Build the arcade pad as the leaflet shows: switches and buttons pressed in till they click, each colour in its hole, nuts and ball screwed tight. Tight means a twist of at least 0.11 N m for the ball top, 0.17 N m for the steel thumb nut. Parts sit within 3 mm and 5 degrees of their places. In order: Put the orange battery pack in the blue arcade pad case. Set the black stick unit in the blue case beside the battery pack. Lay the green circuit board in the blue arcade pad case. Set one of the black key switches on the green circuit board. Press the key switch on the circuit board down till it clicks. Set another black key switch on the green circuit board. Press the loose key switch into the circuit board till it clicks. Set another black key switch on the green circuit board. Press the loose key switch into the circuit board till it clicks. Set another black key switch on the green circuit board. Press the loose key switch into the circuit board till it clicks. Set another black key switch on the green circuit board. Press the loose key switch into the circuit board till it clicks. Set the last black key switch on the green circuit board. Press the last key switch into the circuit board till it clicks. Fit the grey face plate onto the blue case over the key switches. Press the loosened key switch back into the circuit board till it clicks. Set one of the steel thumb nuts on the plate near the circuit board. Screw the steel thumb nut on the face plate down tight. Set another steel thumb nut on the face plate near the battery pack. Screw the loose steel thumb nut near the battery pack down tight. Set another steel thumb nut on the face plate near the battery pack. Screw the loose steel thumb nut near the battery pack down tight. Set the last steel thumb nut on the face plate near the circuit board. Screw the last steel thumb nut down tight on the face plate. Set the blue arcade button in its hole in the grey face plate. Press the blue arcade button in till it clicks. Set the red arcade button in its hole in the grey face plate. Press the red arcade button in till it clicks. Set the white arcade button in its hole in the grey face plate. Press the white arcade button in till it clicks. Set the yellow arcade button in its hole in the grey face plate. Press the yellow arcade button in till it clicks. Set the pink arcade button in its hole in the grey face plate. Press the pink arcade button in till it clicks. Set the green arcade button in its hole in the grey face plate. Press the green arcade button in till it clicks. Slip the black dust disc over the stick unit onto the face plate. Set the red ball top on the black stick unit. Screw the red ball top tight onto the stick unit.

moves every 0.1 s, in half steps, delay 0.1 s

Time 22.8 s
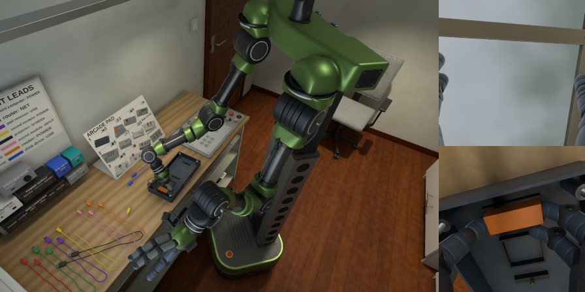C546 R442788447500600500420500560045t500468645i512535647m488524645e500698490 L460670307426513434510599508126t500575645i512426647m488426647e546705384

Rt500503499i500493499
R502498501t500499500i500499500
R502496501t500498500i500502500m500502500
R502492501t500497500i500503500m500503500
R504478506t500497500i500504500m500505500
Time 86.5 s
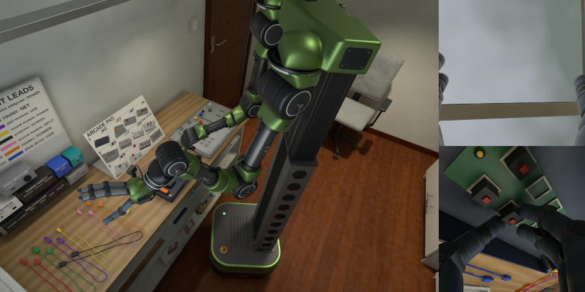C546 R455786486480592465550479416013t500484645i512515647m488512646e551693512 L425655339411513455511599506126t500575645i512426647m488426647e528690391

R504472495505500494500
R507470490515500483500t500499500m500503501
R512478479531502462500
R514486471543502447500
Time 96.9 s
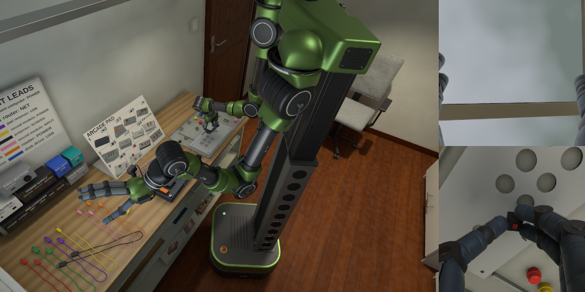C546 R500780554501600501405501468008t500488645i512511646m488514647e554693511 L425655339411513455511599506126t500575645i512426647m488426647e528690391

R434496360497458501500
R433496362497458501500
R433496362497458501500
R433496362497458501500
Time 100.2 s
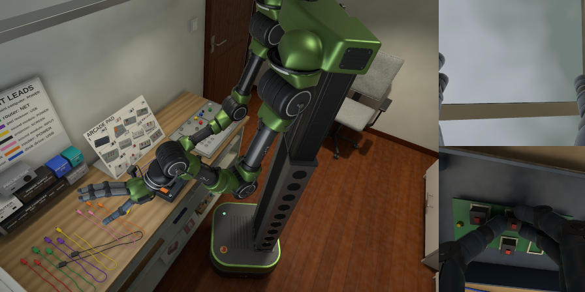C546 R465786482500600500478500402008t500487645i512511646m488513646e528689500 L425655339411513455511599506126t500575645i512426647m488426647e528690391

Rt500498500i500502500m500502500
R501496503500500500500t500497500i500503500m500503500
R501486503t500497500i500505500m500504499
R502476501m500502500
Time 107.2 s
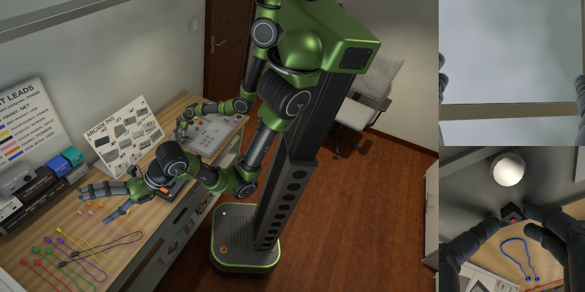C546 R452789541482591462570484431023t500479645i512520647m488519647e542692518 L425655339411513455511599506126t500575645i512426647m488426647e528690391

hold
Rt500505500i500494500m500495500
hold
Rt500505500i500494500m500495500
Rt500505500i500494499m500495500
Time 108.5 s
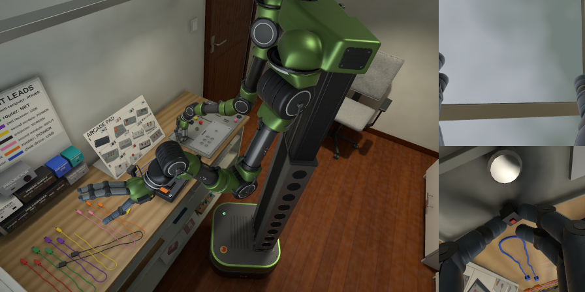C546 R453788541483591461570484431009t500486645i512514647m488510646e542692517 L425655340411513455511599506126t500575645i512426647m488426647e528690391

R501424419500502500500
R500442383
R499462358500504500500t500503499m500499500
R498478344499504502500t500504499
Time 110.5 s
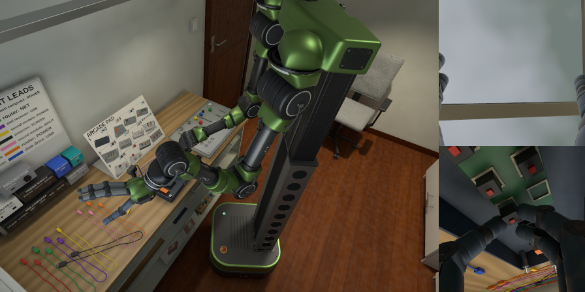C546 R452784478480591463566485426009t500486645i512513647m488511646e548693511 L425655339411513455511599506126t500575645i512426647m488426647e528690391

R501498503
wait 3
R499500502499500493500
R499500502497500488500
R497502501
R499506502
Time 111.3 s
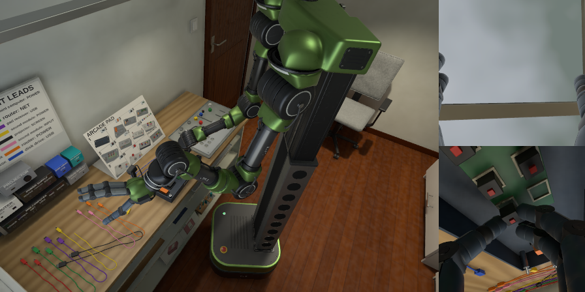C546 R452784478482591463565483426009t500486645i512513647m488511646e547693510 L425655339411513455511599506126t500575645i512426647m488426647e528690391

R502508501
R502508501
hold
hold
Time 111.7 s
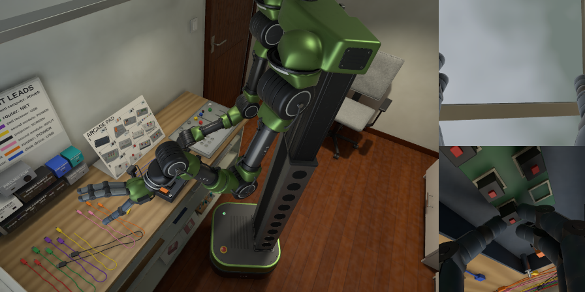C546 R451786478485591462565480427009t500486645i512513647m488511646e545693510 L425655339411513455511599506126t500575645i512426647m488426647e528690391

hold
hold
Rt500501500i500498499
R502498501t500499500i500500501
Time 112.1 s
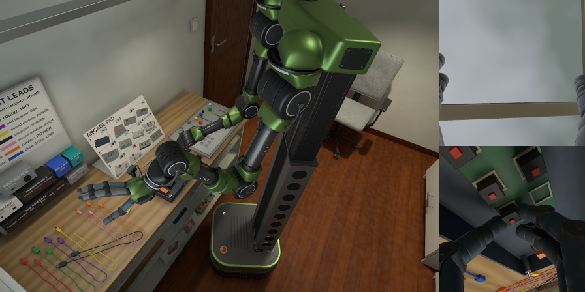C546 R451786478485591462565480427009t500486645i512513647m488511646e545693510 L425655339411513455511599506126t500575645i512426647m488426647e528690391

R502496501t500498500i500502500m500502500
R502494501t500497500i500503500m500503500
R502488501t500497500i500503499m500504500
R502480501501500498500i500503500m500504500
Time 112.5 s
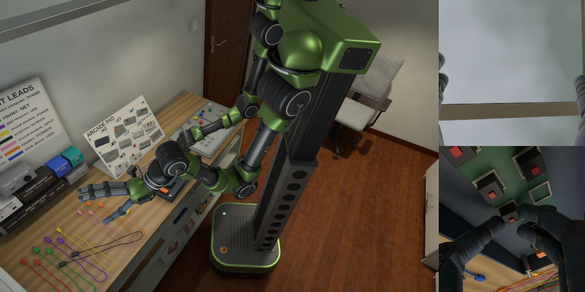C546 R451786478485591462565480427013t500484645i512516647m488513646e545693510 L425655339411513455511599506126t500575645i512426647m488426647e528690391

R505474498508500493500i500502500m500504501
R508472493517502484500i500501500
R514478484536502466500
R517486477550502455500m500501500
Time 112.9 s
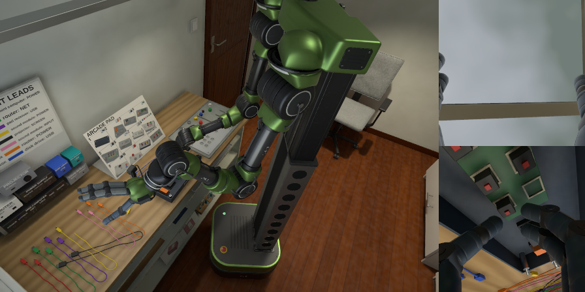C546 R452782478489594467564481425018t500482645i512518647m488516647e545693510 L425655339411513455511599506126t500575645i512426647m488426647e528690391

R515494478546502460500
R511502485
R507514494
R504524500
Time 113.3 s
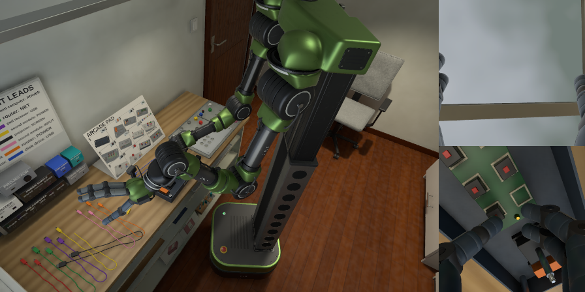C546 R454782475507599488560486421018t500482645i512518647m488517646e534691503 L425655339411513455512599506126t500575645i512426647m488426647e528690391

R505532503t500499500
R505540503t500497501
R508538502
R509532500t500493504
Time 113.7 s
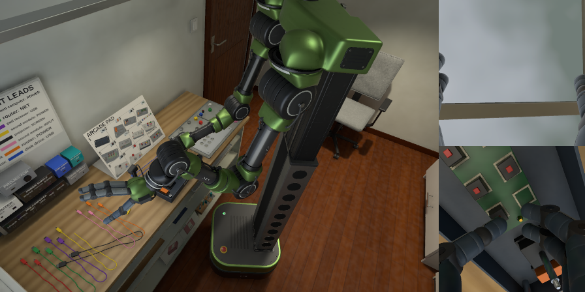C546 R454783476507599490560488421013t500487642i512518647m488517646e531690502 L426654340411512455511599506126t500575645i512426647m488426647e528690391

R510514498t500490506
R511494496t500488507
R511480496t500487507
R509472500t500488506
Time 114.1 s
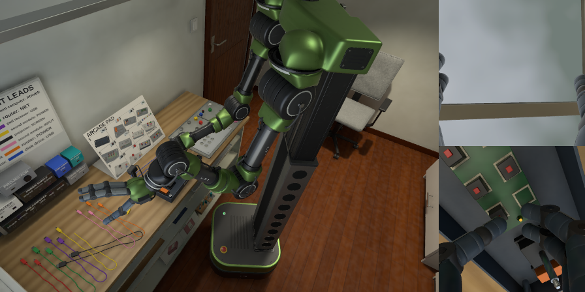C546 R454783475508599490559487421016t500485644i512518647m488517646e531690502 L425655339411513455511599506126t500575645i512426647m488426647e528690391

R505468503t500490504
R504466502t500498500
R504474502t500505498
Rt500507497
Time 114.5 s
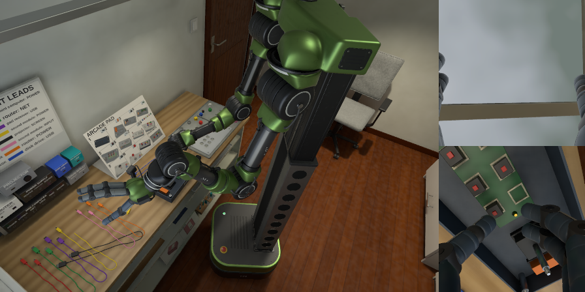C546 R455778475508599489559486421025t500475648i512518647m488517646e533691503 L425655339411513455511599506126t500575645i512426647m488426647e528690391

hold
hold
hold
hold
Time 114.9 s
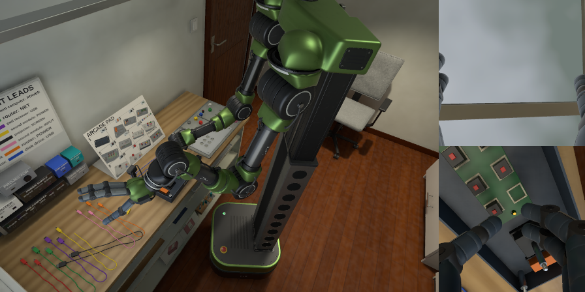C546 R455777475508599489559486421019t500481646i512518647m488517646e534691503 L425655339411513455511599506126t500575645i512426647m488426647e528690391

R505484513t500499500i500501500m500502500
R509472528
R516474561502502501500
R524486593502504501500t500499500
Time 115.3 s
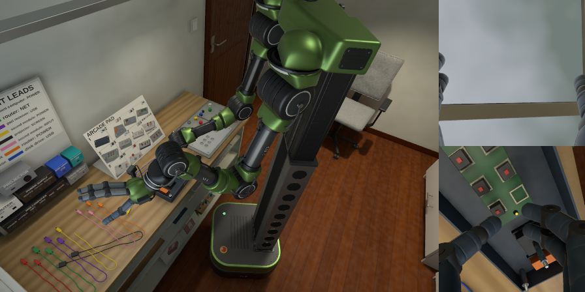C546 R455775477508599489559486421021t500480646i512518647m488519647e535691504 L425655339411513455511599506126t500575645i512426647m488426647e528690391

R532500624504506502500
R535504641503508504500
R538506649503508504500
R539506651505508504500
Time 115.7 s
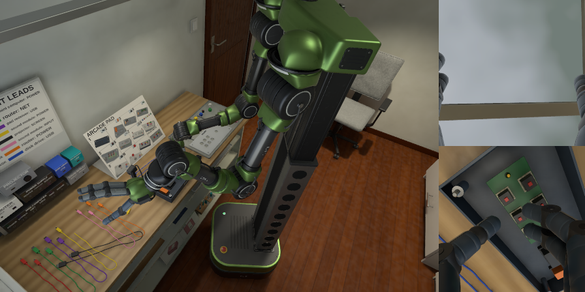C546 R459774496507599490557488419022t500480646i512519647m488519647e544693510 L425655339411513455511599506126t500575645i512426647m488426647e528690391

R539506651505506503500
R539506651505506503500
R537506650505506503500
R539508651505508503500
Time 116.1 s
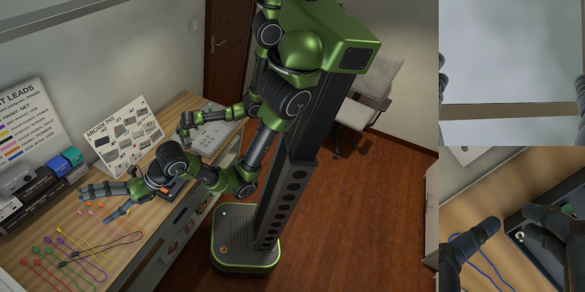C546 R465775520506599491554490417022t500480646i512519647m488519647e553693512 L425655339411513455511599506126t500575645i512426647m488426647e528690391

R539506651505508503500
R539506651505506503500
R539506651505506503500
R538508653505506503500
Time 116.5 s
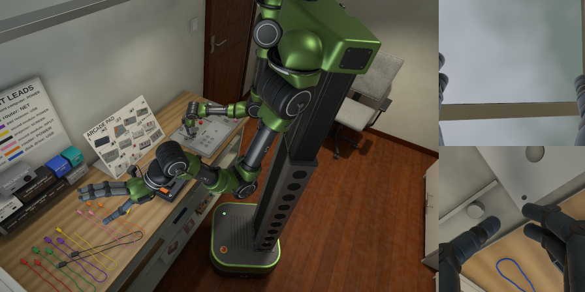C546 R470776543504600492551491414022t500480646i512519647m488519647e557693511 L425655339411513455511599506126t500575645i512426647m488426647e528690391

R536506652505508503500
R535506654507508503500
R538506653
R538506653506506501500
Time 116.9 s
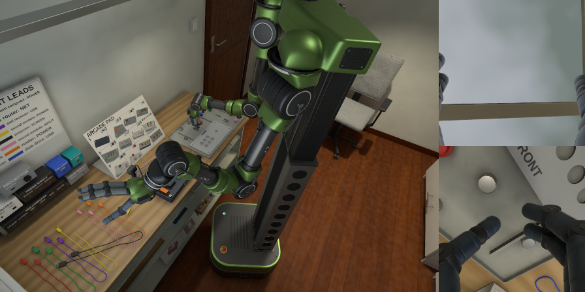C546 R476778567502600494548494412022t500480646i512519647m488519647e553693512 L425655339411513455511599506126t500575645i512426647m488426647e528690391

R538506653506506501500
R537506655506508501500
R538506653506508501500
R536504652505508503500
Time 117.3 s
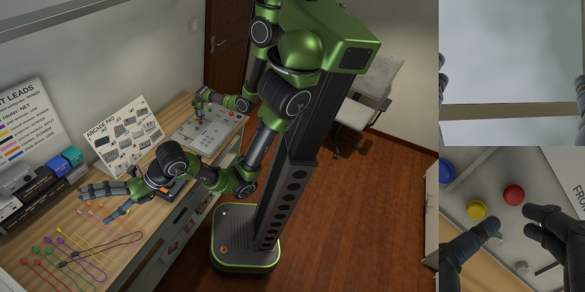C546 R481779591501600497544496410022t500480646i512519647m488519647e546693518 L425655340411513455511599506126t500575645i512426647m488426647e528690391

R536504643505506503500
R534504633505506503500
R530502609
R522500584504504500500
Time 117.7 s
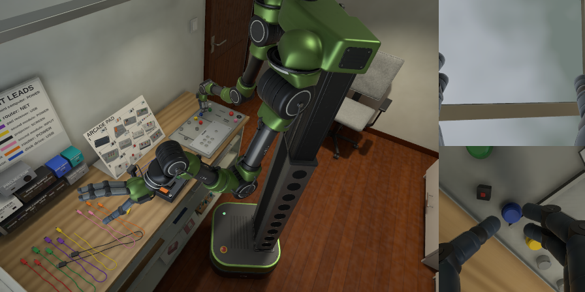C546 R486780614500600499541499409022t500480646i512519647m488519647e539690531 L425654340411513455511599506126t500575645i512426647m488426647e528690391

R514498551
R508498526
hold
hold
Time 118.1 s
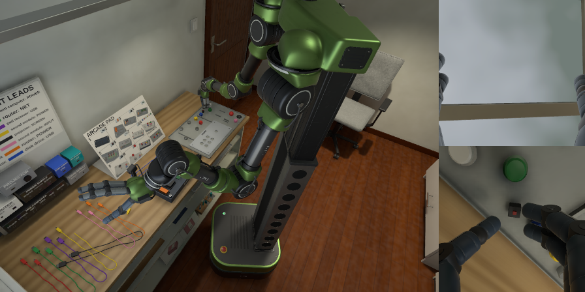C546 R488780622500600500540500408022t500480646i512519647m488519647e536688539 L425654340411513455511599505126t500575645i512426647m488426647e528690391

hold
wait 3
R502500496
hold
hold
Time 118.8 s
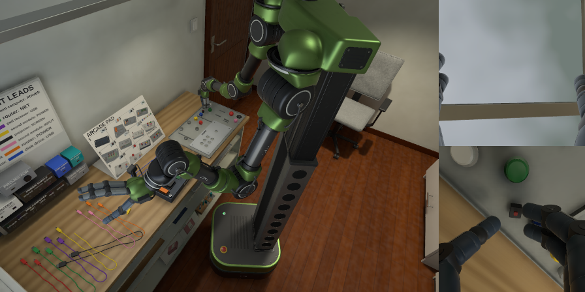C546 R488780622500600500540500408022t500480646i512519647m488519647e536687539 L425654340411513455511599505126t500575645i512426647m488426647e528690391

R504498497
hold
hold
hold
R502518496500504500500
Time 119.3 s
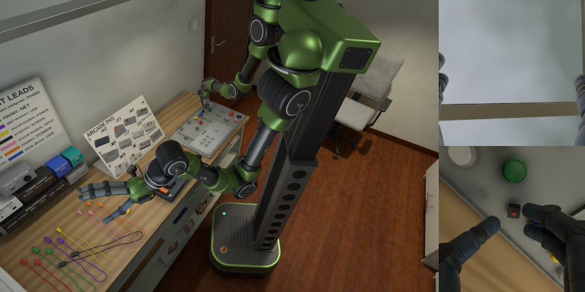C546 R489780622500600500540500408022t500480646i512519647m488519647e536688539 L425654340411513455511599505126t500575645i512426647m488426647e528690391

R503536495500506500500
R503552495500508500500
R502552496
R502538496
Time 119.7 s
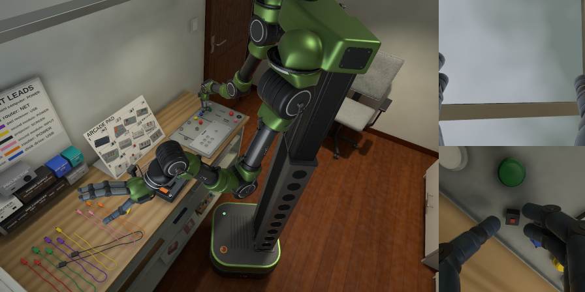C546 R489786622500600500537500407022t500480646i512519647m488519647e535687541 L425655340411513455511599506126t500575645i512426647m488426647e528690391

hold
hold
hold
hold
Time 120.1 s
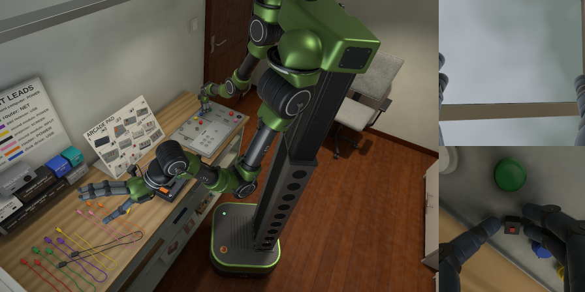C546 R489790621500600500536500407022t500480646i512519647m488519647e533685544 L425654340411513455511599505126t500575645i512426647m488426647e528690391

hold
Rt500505500i500495500m500496500
Rt500506500i500494500m500495500
Ri500494500m500495500
Rt500506500i500494500m500495500
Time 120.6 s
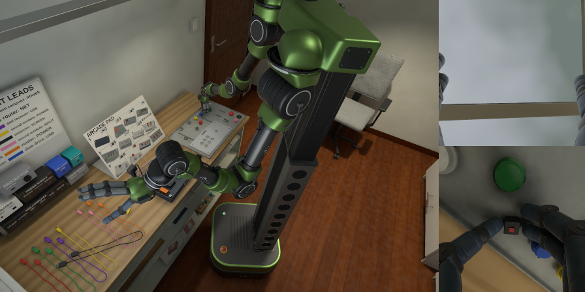C546 R489790621500600500536500407016t500483646i512516647m488517647e533685544 L425655340411513455511599505126t500575645i512426647m488426647e528690391

Rm500495500
Rt500503499i500498499m500498499
Rt500505497i500497498m500495498
hold
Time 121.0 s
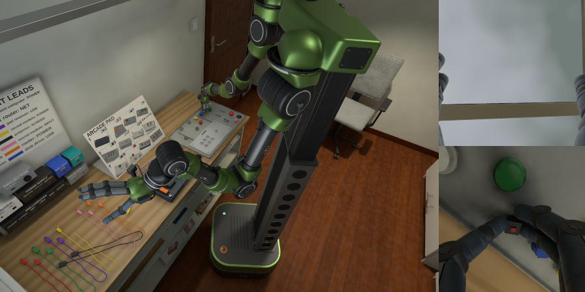C546 R489790621500600500536500407009t500487646i512510647m488514647e533685544 L425654340411513455511599506126t500575645i512426647m488426647e528690391

R502494501t500507497i500496498m500492497
R502478501t500506498
R501458494
R494448466500504500500t500505499
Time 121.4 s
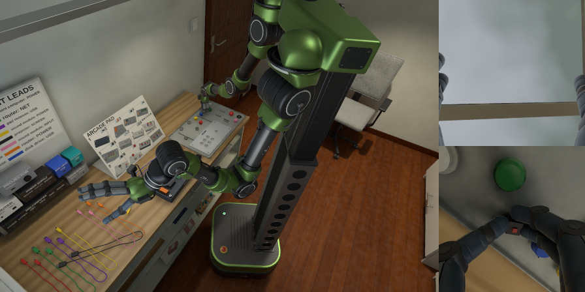C546 R489789621500600500536500407005t500488645i512507645m488515647e533685544 L425654340411513455511599505126t500575645i512426647m488426647e528690391

R489448430500506500500
R483462392500510500500
R478476368500512500500
R474488355500514500500
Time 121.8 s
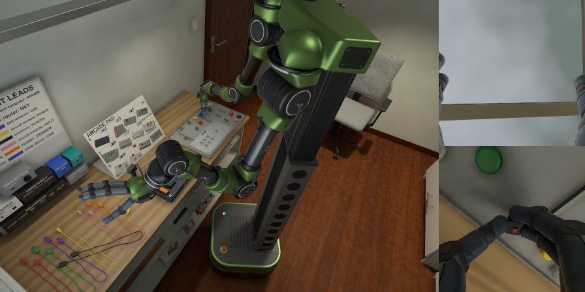C546 R487782613500600500534500406005t500488645i512506644m488515647e538690532 L425654340411513455511599505126t500575645i512426647m488426647e528690391

R474494350499514502500
R474496350499514502500
R474496348499514502500
R474496348500514500500
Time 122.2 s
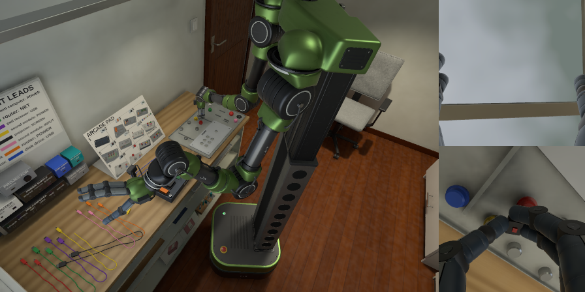C546 R483780590500600501527500404005t500488645i512506644m488515647e546693518 L425655339411513455511599506126t500575645i512426647m488426647e528690391

R474496348500514500500
R474496350497514501500
R474496350497514501500
R474496350497514501500
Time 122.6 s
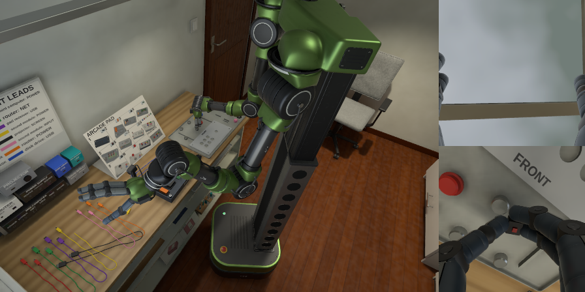C546 R479779566500600501519501402005t500488645i512506644m488515647e554693511 L425655339411513455511599506126t500575645i512426647m488426647e528690391

R474496350498514499500
R472496349498514499500
R472496349497514501500
R473496348497514501500
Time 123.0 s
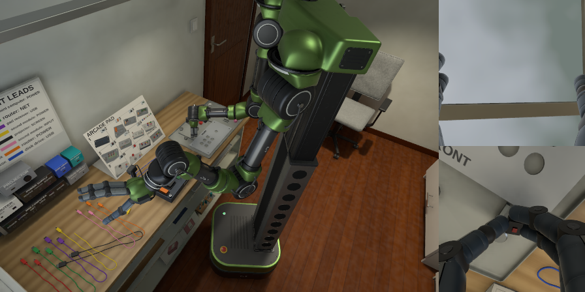C546 R474779543500600501512501401005t500488645i512506644m488515647e556693512 L425655339411513455511599506126t500575645i512426647m488426647e528690391

R473496348497512501500
R473496348498512499500
R473496348496514498500
R473496348496514498500
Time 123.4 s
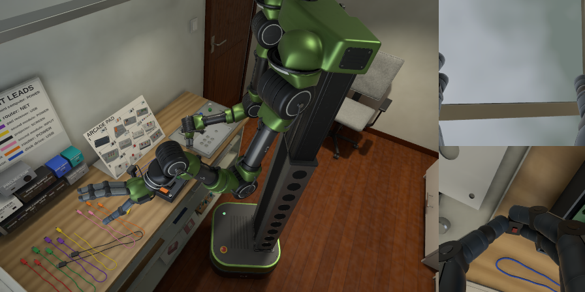C546 R470778519499600501505502400005t500488645i512506644m488515647e552693512 L425655339411513455511599506126t500575645i512426647m488426647e528690391

R473496348496514498500
R473496348496514498500
R474498350496514498500
R476506365498512499500
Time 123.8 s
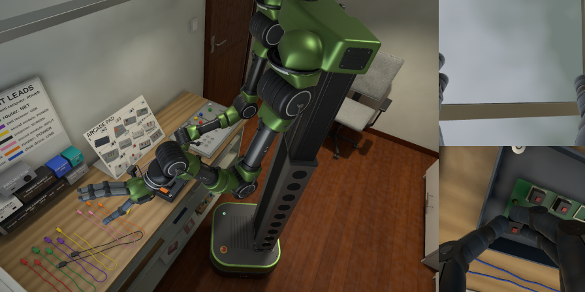C546 R466778495499600501497501400005t500488645i512506644m488515647e541692507 L425655339411513455511599506126t500575645i512426647m488426647e528690391

R481520387498510499500
R488534423
R495540460t500504498m500491496
R499532484
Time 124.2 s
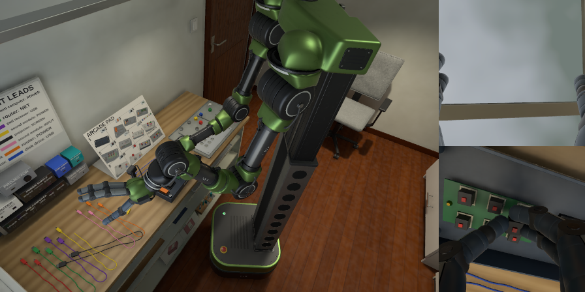C546 R462780476500600501491501400005t500488645i512506644m488515647e529689498 L425655339411513455511599506126t500575645i512426647m488426647e528690391

hold
R502506501
hold
hold
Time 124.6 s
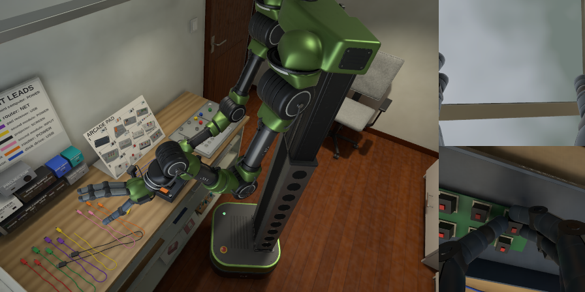C546 R462784474500600501490501400005t500488645i512506644m488514646e525687495 L425655339411513455511599506126t500575645i512426647m488426647e528690391

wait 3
R501500503
R500500504
hold
hold
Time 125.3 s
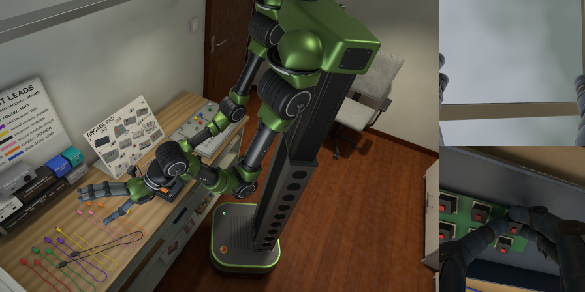C546 R462785474500600500490500400005t500488645i512506644m488514646e525687496 L425655339411513455511599506126t500575645i512426647m488426647e528690391

hold
R503498504500502500500
R505500504500506500500
R505502503
R504504502
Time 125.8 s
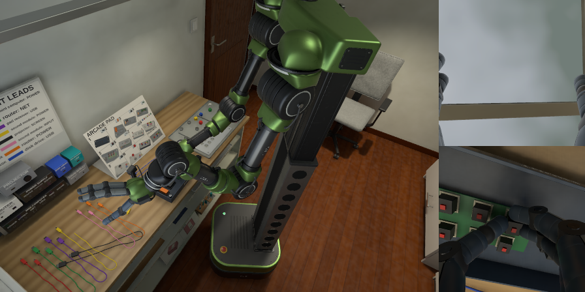C546 R462785474500600500490500401005t500488645i512506644m488514646e525687496 L425655339411513455511599506126t500575645i512426647m488426647e528690391

R502506501
R502508501
hold
hold
